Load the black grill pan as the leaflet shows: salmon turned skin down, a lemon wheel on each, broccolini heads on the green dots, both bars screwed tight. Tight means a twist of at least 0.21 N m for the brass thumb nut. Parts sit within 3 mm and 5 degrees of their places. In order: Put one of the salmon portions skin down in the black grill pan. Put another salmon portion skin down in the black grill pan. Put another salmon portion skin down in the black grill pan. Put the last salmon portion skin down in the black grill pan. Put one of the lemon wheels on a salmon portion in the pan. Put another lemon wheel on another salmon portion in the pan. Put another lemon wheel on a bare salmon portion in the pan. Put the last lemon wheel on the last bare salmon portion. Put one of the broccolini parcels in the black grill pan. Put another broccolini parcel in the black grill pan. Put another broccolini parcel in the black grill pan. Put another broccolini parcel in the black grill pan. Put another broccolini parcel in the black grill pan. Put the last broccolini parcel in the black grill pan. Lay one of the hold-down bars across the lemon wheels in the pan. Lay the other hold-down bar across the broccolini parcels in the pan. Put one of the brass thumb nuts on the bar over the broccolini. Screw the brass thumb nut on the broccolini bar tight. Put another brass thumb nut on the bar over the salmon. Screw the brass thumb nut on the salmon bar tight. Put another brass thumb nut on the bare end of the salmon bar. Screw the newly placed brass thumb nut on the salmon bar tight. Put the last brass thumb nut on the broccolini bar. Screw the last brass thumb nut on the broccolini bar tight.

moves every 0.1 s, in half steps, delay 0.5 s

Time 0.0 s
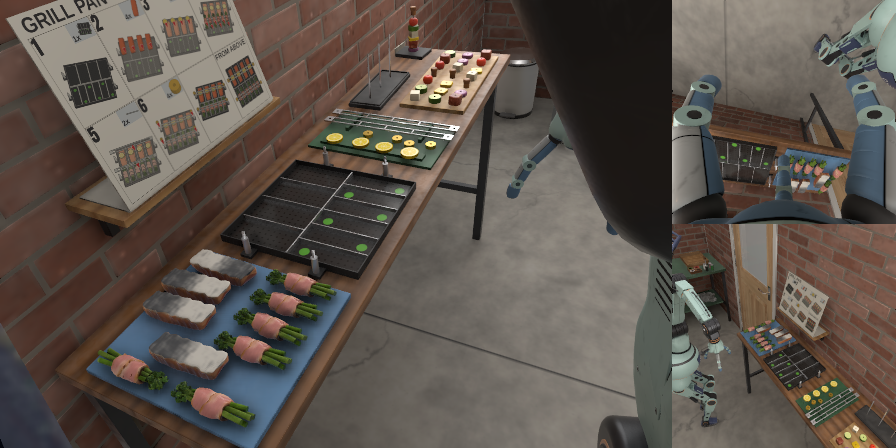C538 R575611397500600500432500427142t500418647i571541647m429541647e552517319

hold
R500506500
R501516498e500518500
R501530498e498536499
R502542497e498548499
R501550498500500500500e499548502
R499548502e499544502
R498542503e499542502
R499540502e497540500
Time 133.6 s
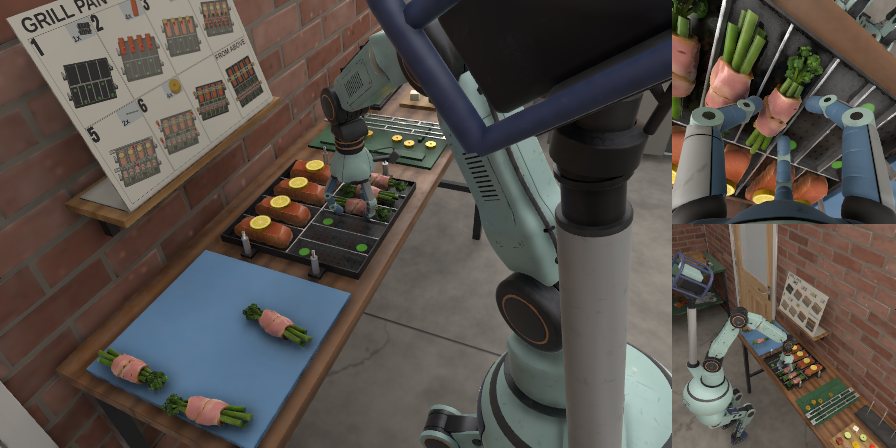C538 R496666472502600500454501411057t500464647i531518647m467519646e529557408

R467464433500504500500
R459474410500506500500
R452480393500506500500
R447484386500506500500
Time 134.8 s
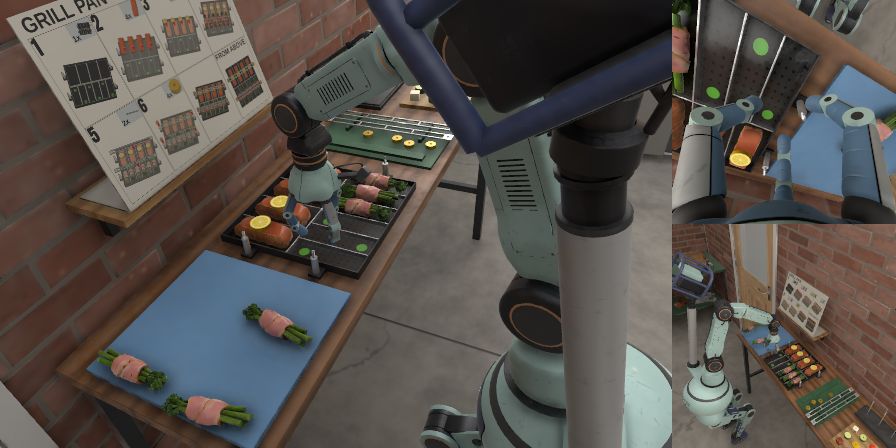C538 R476649430502600502447503415057t500463647i532518647m468518647e538547384

R462510422497504502500
R473510446
R483508468
R491506487
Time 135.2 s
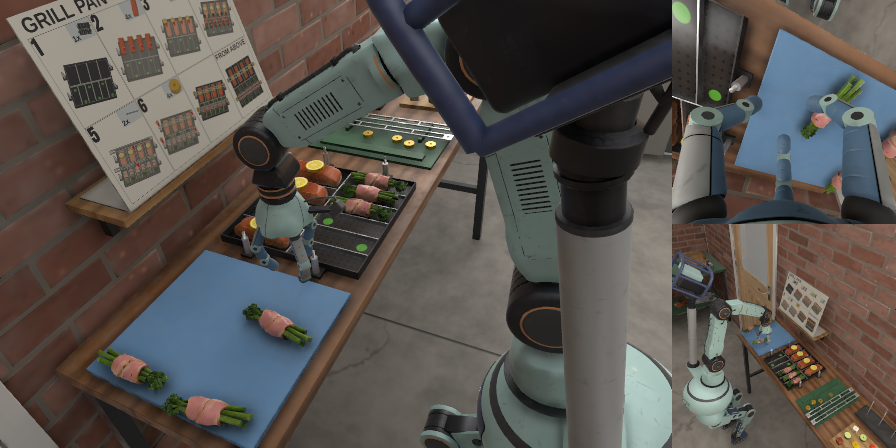C538 R464648406501600502443502418057t500463647i532518647m468518647e537547382

hold
hold
hold
R500508500
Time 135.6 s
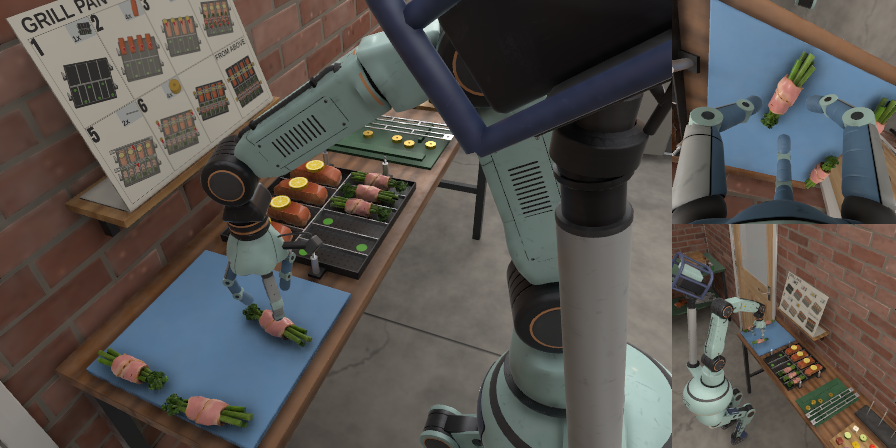C538 R457650391501600501442501419057t500463647i532518647m468518647e533548381

R500520500
R501534502
R499544503
R500544500
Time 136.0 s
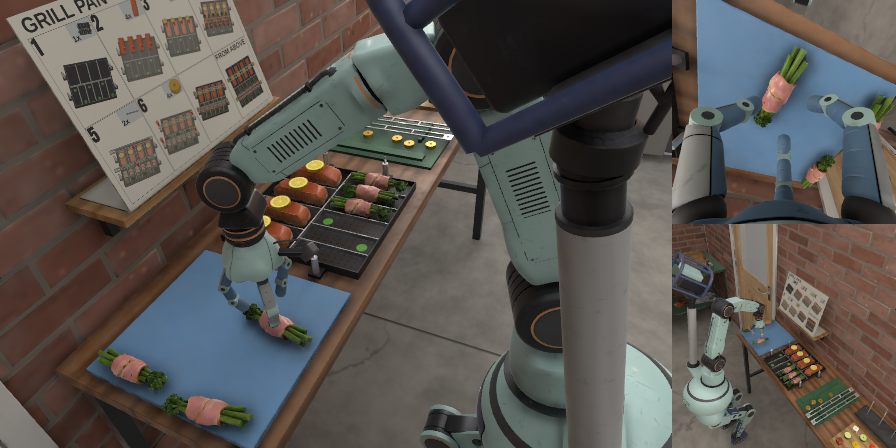C538 R456651390500600500442500419057t500463647i532518647m468518647e533548381

R500538500
R500528500501500502500
R500522500
hold
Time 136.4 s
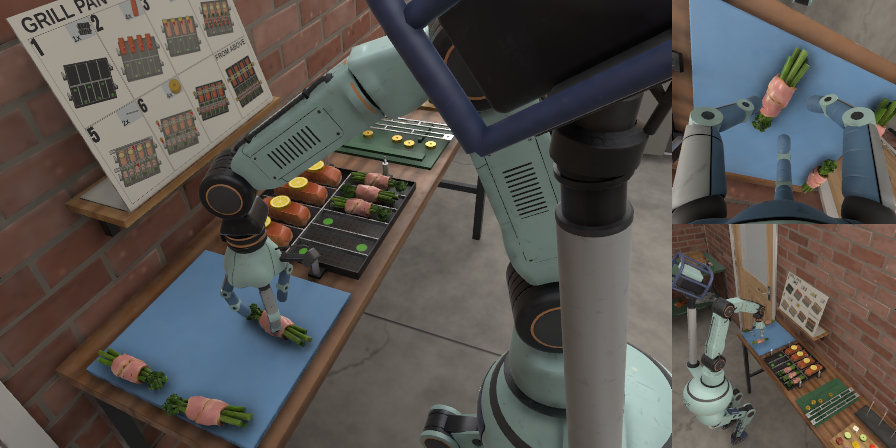C538 R456656390500600500442500419057t500463647i532518647m468518647e530550381

R500502500
hold
R500500500
Rt500504499i496498500m503498500
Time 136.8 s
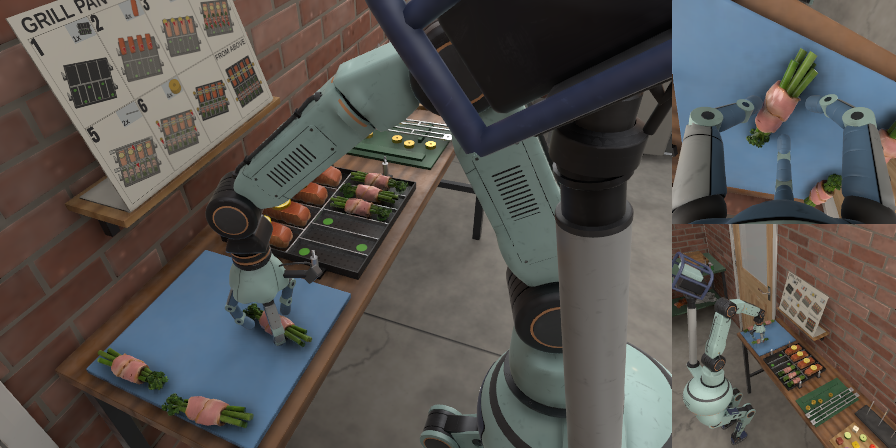C538 R456664390500600500442500419057t500463647i532518647m468518647e527551382

Ri497498500m502499501
Ri497498501m502499501
Rt500502500i497498500m503498500
Ri496498500m504498500
Ri496498499m504498500
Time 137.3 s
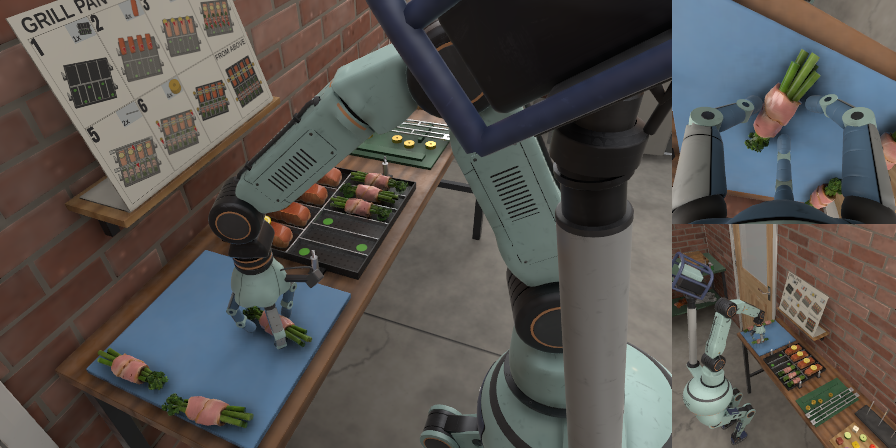C538 R456664390500600500442500419056t500464647i531518647m469518647e526551382

Ri496498499m504498500
Rt500501500i496497499m504498499
Rt500502500i497497500m504497499
Rm504497499
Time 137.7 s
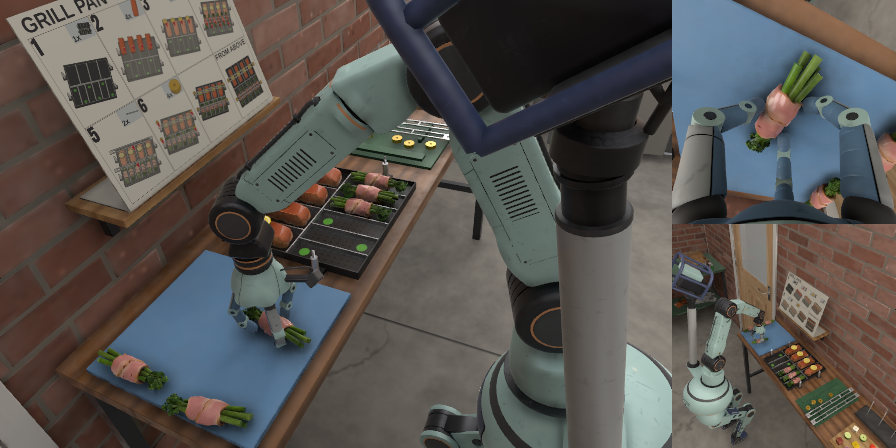C538 R456664390500600500442500419048t500467647i527516647m472516647e526551382

Rt500503500i498497501m503497500
Rt500504499i497497500m502496500
Ri496496499m502496500
R500498500t500505498i496496498m503495499
R500488500m504495498
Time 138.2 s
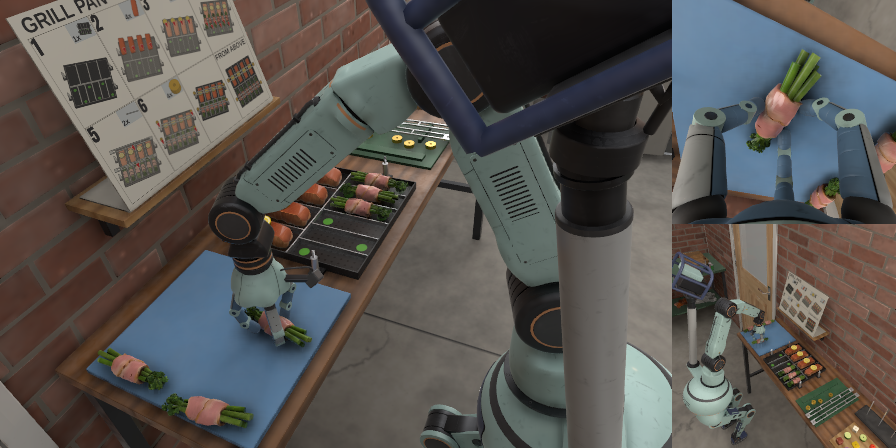C538 R456664390500600500442500419042t500467647i524514647m477514647e526551382

R501476502
R504462507
R509452518
R522450543500496500500
R534456569502494499500
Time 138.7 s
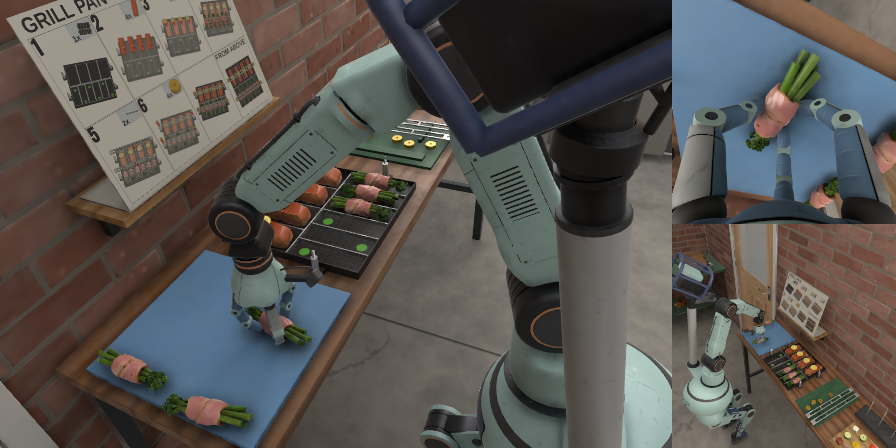C538 R456664390500600500442500419041t500467647i522513647m477513647e527551382

R545460592502494499500
R551466608502494499500
R555476615502494499500
R555484615503494498500
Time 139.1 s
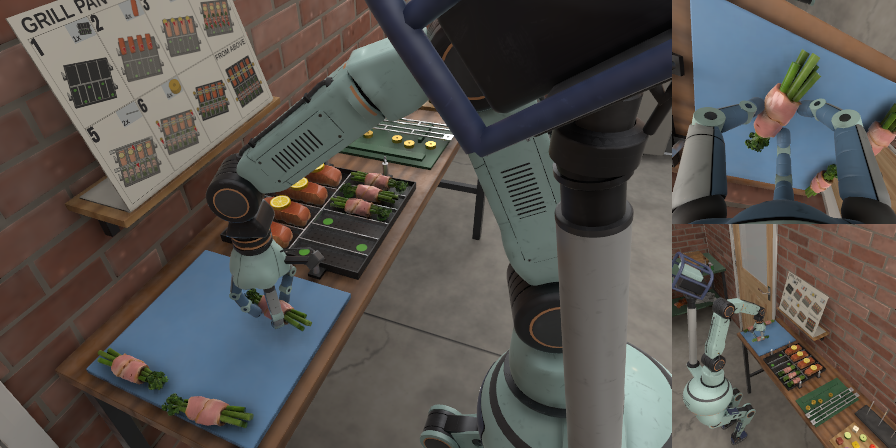C538 R458654395500600500442500418040t500467647i522513647m478512647e533548381

R555500615503494498500
R555516617502492499500
R554528616500492500500
R550534611500492500500
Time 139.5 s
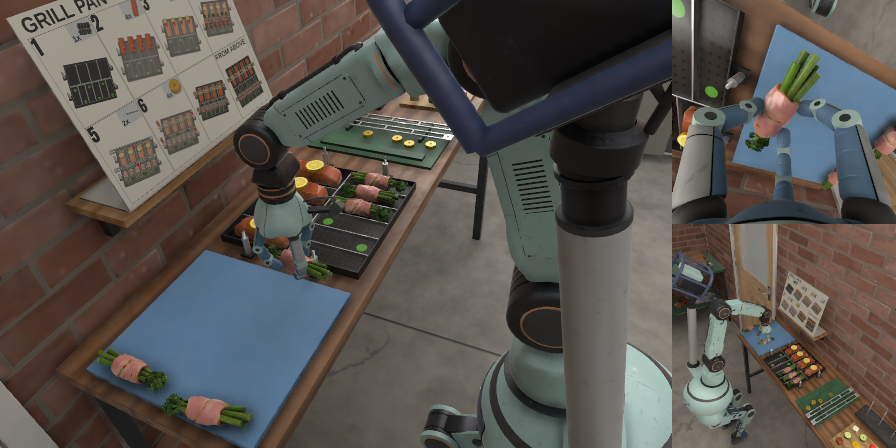C538 R469647417500600500446500416040t500467647i522513647m478512647e540546382

R544538598502494499500
R535538580502496499500
R524530554502496499500
R514520532
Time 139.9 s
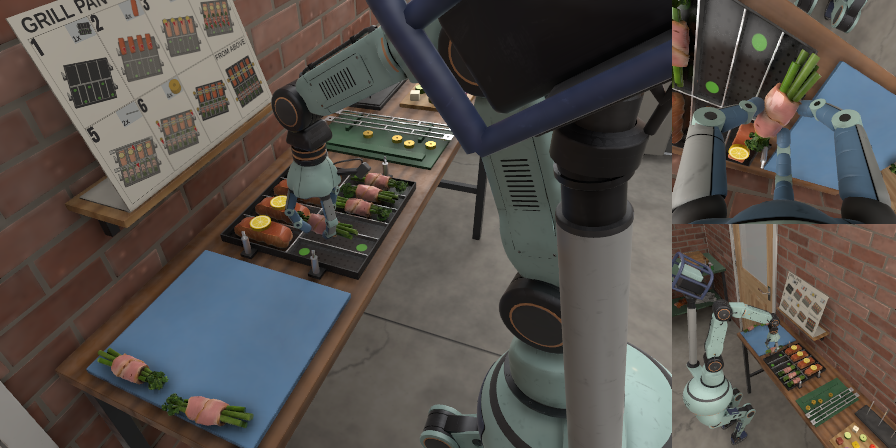C538 R479648439500600500450500413040t500467647i522513647m478512647e539547385

R506510513
hold
hold
R500500500
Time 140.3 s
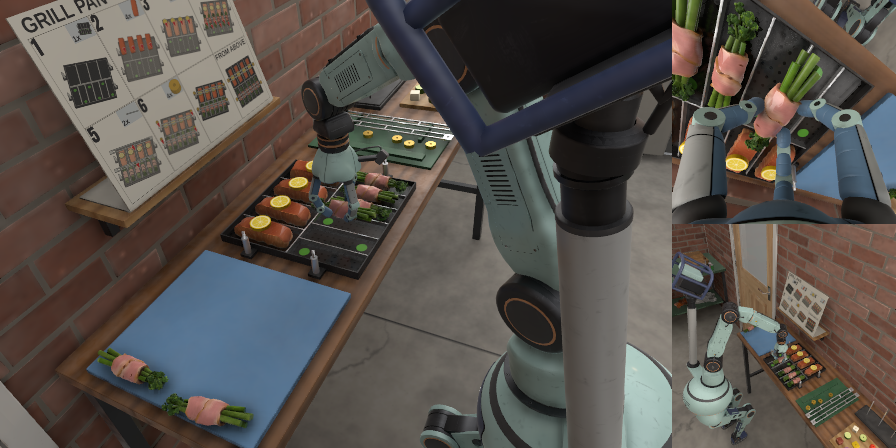C538 R489656459500600499454499411040t500467647i522513647m478512647e533551397

R500502500
R498510501503500501500
R498520501
R501528502502502503500
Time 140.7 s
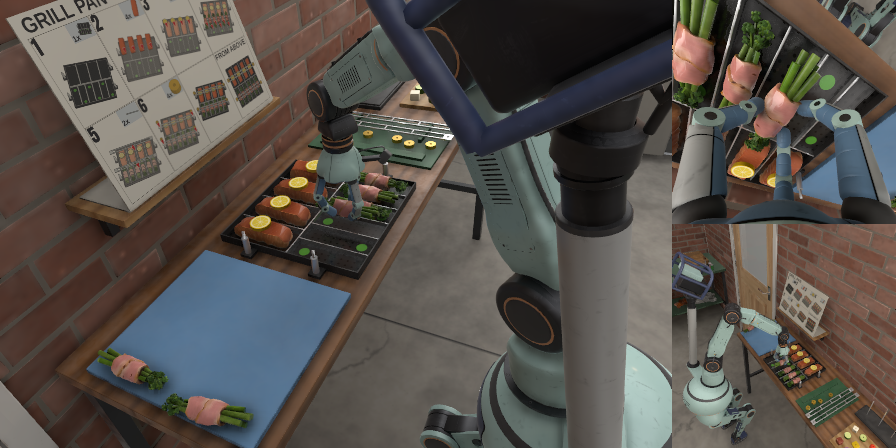C538 R489657460500600500455500411040t500467647i522513647m478512647e532552398

R501532502
R500528500
R500522500
R500510500
hold
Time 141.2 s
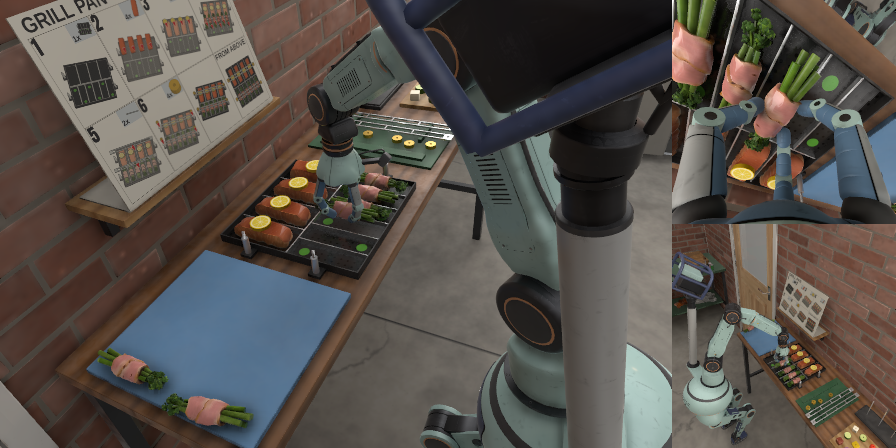C538 R489660461500600501455501411040t500467647i522513647m478512647e532552399

Rt500502500m501500500
Ri499498499m502500499
R500502500i499499500
Rt500502500m500499500
